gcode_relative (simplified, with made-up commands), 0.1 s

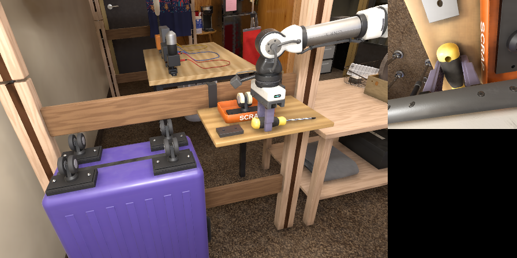R 604 -297 752, -1 0 -100, 51 -86 0, 32. Base. Camera 568 364 1101, 32 -82 -48, -94 -32 -7

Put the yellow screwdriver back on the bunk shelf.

G91 G1 X0.0 Y-0.1 Z0.0 A0.3 B0.2 C0.0 S43.7
